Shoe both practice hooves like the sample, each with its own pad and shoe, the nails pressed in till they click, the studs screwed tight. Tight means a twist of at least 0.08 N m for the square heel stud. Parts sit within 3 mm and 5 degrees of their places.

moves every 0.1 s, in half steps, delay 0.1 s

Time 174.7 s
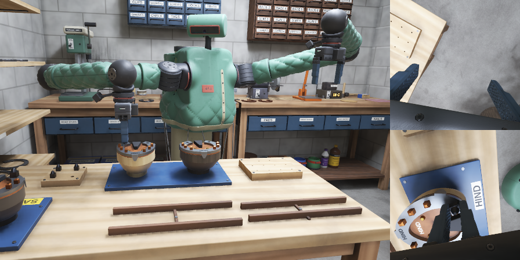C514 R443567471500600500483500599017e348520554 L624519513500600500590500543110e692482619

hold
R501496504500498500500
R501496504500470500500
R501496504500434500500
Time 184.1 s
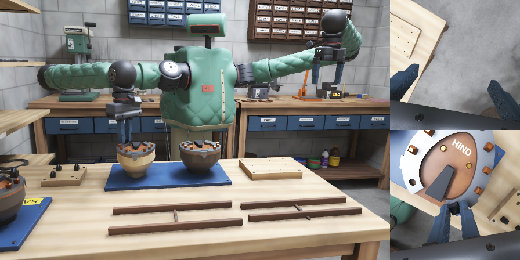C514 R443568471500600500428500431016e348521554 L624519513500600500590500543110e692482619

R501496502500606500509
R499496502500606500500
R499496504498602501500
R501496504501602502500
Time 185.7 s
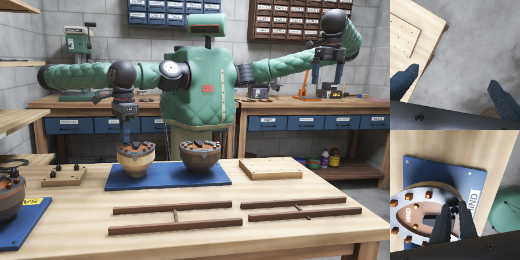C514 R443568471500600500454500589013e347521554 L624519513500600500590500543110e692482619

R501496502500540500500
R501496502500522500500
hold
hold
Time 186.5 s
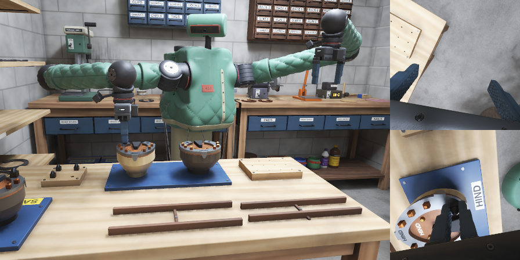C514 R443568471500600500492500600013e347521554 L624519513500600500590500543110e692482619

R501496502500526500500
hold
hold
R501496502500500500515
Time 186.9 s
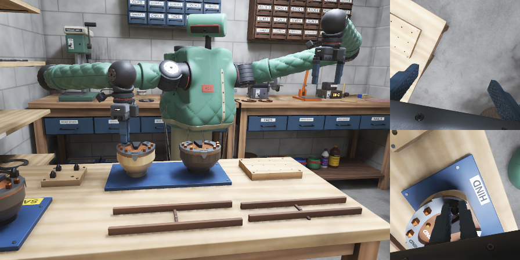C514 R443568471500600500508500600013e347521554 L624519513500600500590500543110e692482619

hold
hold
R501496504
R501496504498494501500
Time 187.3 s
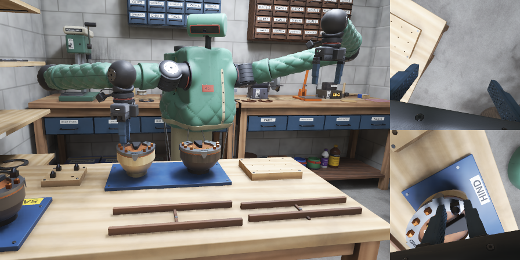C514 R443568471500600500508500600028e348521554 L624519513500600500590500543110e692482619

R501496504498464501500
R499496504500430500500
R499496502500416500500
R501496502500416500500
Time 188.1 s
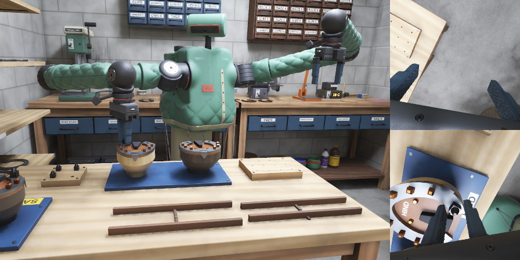C514 R443568471500600500423500563028e347521554 L624519513500600500590500543110e692482619

R501496502500424500500
R501496502500432500500
R501496502500454500500
R501496502500474500472
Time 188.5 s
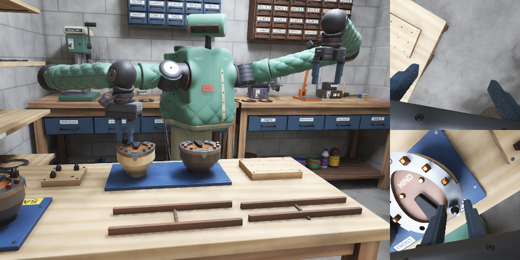C514 R443568471500600500401500515028e348521554 L624519513500600500590500543110e692482619

hold
hold
hold
R501496504500504500500
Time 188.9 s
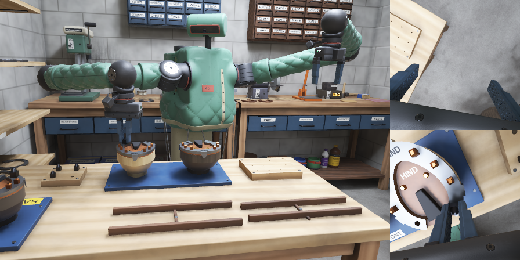C514 R443568471500600500400500508013e348521554 L624519513500600500590500543110e692482619

R501496504500522500500
R501496504500542500500
R501496504500552500500
R501496504500550500500
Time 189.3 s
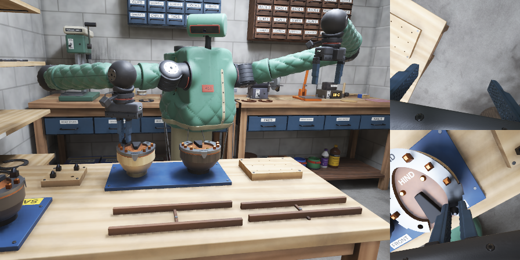C514 R443568471500600500404500529013e348521554 L624519513500600500590500543110e692482619

R501496502500530500500
hold
hold
R501496502498522501500
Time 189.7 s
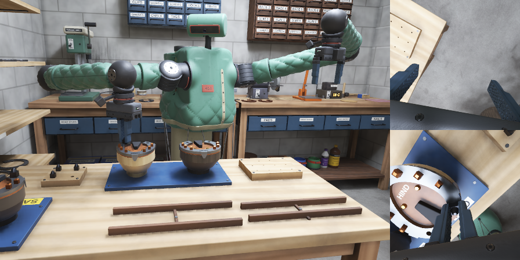C514 R443568471500600500411500546013e348521554 L624519513500600500590500543110e692482619

R501496502498542501500
R501496502500532500500
hold
hold
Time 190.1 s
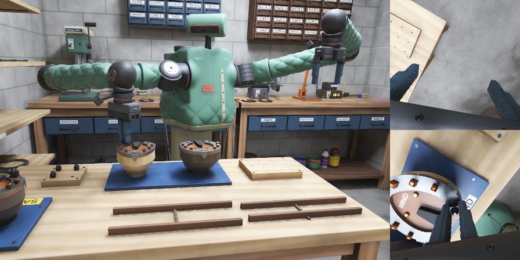C514 R443568471500600500422500563013e348521554 L624519513500600500590500543110e692482619

R501496502500500500517
hold
hold
hold
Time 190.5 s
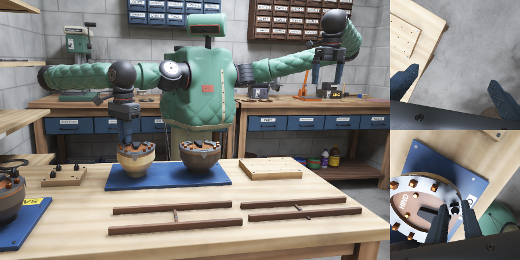C514 R443568471500600500422500563030e348521554 L624519513500600500590500543110e692482619

R499492504
R497470505498496501500
R492450502498488501500
R477452500500460500500
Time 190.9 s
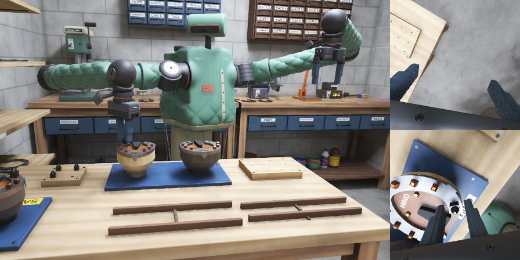C514 R443564471500600500421500561030e347520554 L624519513500600500590500543110e692482619

R463466496500432500500
R455482496500422500500
R453494497500418500500
R453504495500416500500
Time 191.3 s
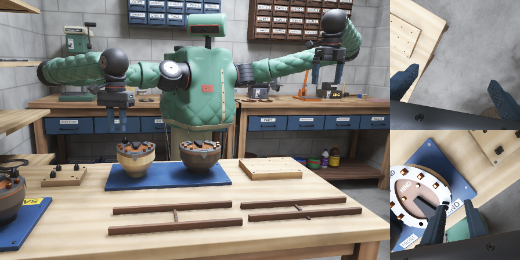C514 R435558470500600500401500517030e344513560 L624519513500600500590500543110e692482619

R455512494500418500500
R455522496500418500500e494488514
R453530497500416500500e494490514
R453534497500416500500e494490514
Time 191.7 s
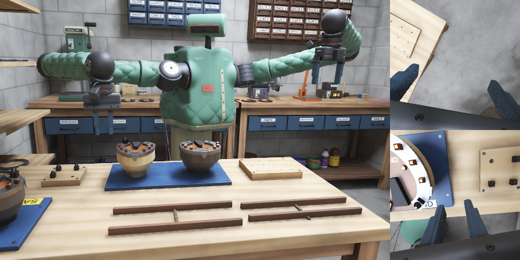C514 R424563468500600501410500456030e342507566 L624519513500600500590500543110e692482619

R453534497498418501500e495492512
R453534497498418501500e495492512
R455534494500418500500
R453538495500416500500
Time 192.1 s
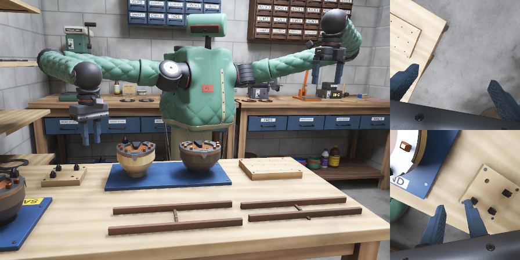C514 R414571467500600500453500412030e341503570 L624519513500600500590500543110e692482619

R455538496500418500500
R462548496500430500500
R470558498500446500500
R484556501500468500500
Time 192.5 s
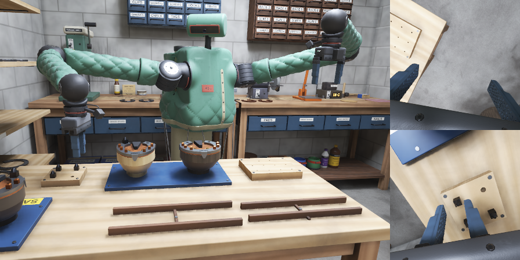C514 R406580466500600501502501400030e340501572 L624519513500600500590500543110e692482619

R494544502498488501500
R501524502
hold
hold
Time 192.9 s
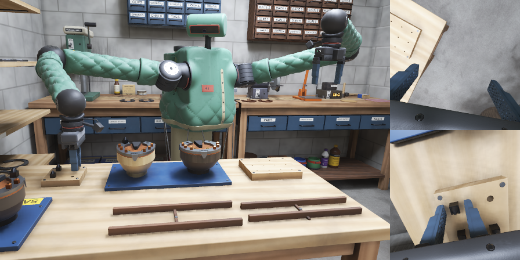C514 R404590465500600500516500401030e340502571 L624519513500600500590500543110e692482619

R501496504500500500500
R501496502500500500470
hold
R501496502
hold
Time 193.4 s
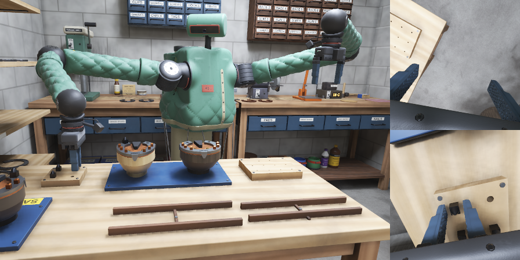C514 R404590465500600500516500401013e341502571 L624519513500600500590500543110e692482619

hold
hold
R501468504
R507440504500494500500
R529422506500476500500
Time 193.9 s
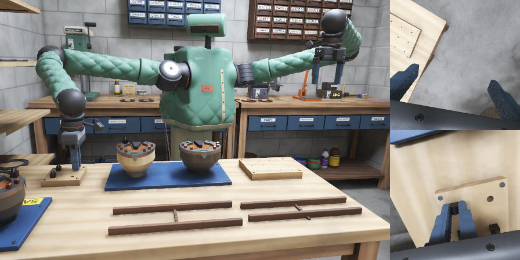C514 R404586466500600500517500401013e340500572 L624519513500600500590500543110e692482619

R553418510500454500500
R570420513500440500500
R579426515500430500500
R584430516500426500500
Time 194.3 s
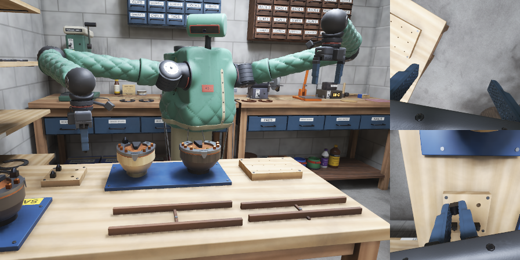C514 R416570467500600500551500414013e341504568 L624519514500600500590500543110e692482619

R586434517502426499500
R593450519502420499500
R597470518500416500500
R599488517500416500500
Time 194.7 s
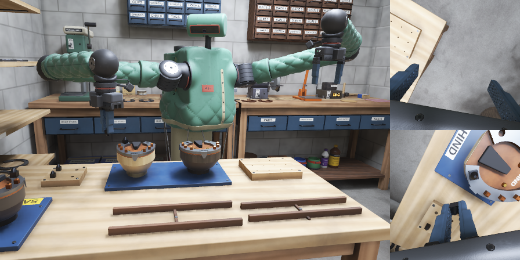C514 R435558470500600500590500457013e346517556 L624519513500600500590500543110e692482619

R597494518500418500500e550580421
R590498518500422500500
R579502515500430500500
R556516513500450500500
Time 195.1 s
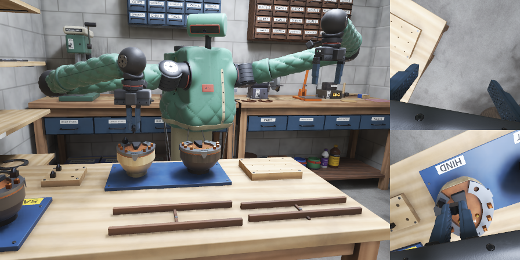C514 R455558473499600500599501515013e355531543 L624519513500600500590500543110e692482619

R532526510499472498500
R514518506499488498500
hold
R501496502500500500500
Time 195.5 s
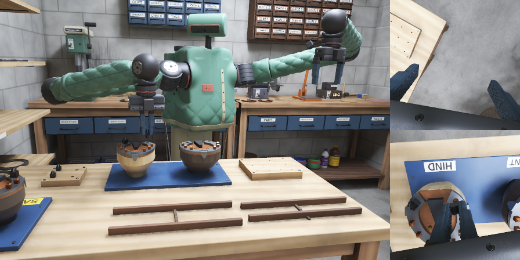C514 R461562474500600500594500534013e357534541 L624519513500600500590500543110e692482619

hold
R501498502e509524489
R501504502
R500510500
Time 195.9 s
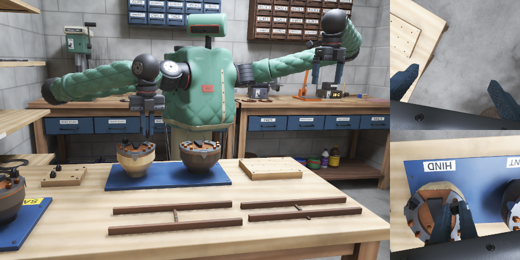C514 R461563474500600500594500534013e357536540 L624519514500600500590500543110e692483619

R500510500
R501512502
R501508504
R501504504
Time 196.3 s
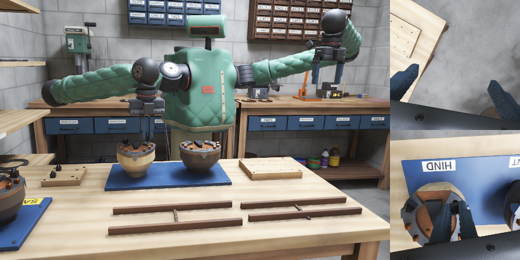C514 R461566474500600500594500534013e357536541 L624519513500600500590500543110e692483619

hold
R501500502
R501500502
R501500502
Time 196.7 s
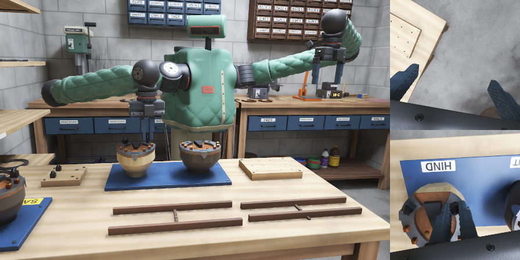C514 R461567474500600500594500534013e357536541 L624519513500600500590500543110e692483619

hold
hold
R501496502
R501492502
hold
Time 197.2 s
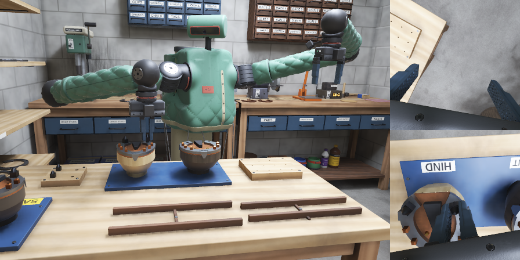C514 R461566474500600501594499534013e357536541 L624519513500600500590500543110e692483619

hold
hold
R499494502498500501510
R501494502498500501503
R501494504500520500500
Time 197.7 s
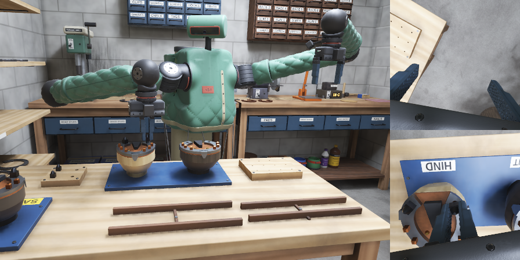C514 R461566474500600500594500534014e357536541 L624519513500600500590500543110e692483619

R501496504500554500500
R499498502501584502500
R499498502501602502500
R501498502500606500500
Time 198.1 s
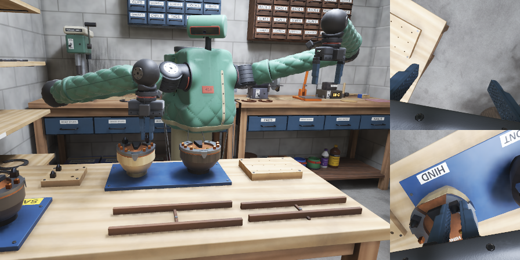C514 R461566474500600501598500479016e357536541 L624519513500600500590500543110e692483619

R501496504498612501500
R501496504500614500500
R501496504500612500500
R501498502500610500500
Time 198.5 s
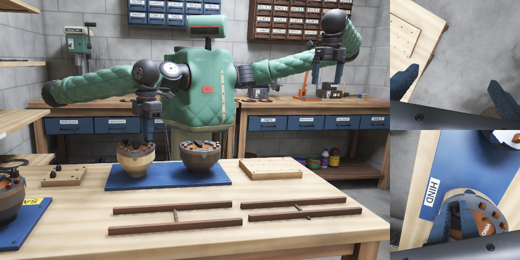C514 R461566474500600501549501413016e357537541 L624519513500600500590500543110e692483619

R501498502498610501500
R501496502498612501500
R501496502500610500500
R501496502500612500500
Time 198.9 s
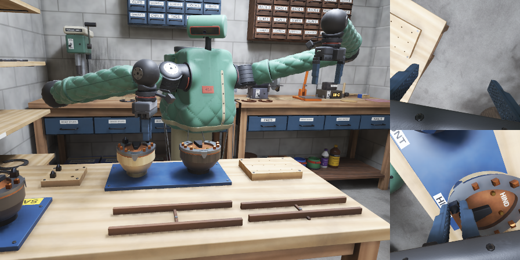C514 R461566474500600500470500405016e357537541 L624519513500600500590500543110e692483619

R501496502500612500500
R501496502498610501500
R501496502498610501500e508504491
R501496504500610500500
